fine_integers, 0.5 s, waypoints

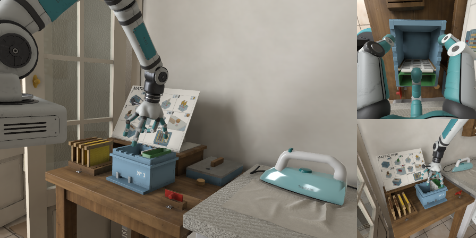R 573 221 982, -3 19 -98, 76 -63 -14, 113, tips 0 -80 147, 76 -24 147, 55 76 144, 12 -16 109, -91 -30 144. Base. Camera -25 -698 1227, 63 76 -15, 77 -63 5
57272,22087,98210,-26798,-12483,-810,11332,0,-8044,14683,7569,-2445,14656,5531,7592,14443,1162,-1580,10897,-9097,-2955,14425,0,0,0

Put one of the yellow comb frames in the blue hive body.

49449,40214,98192,-23342,-11689,-1521,11386,0,-8101,14674,7575,-2448,14649,5541,7588,14435,1163,-1590,10951,-9016,-2915,14432,-4,21,-1
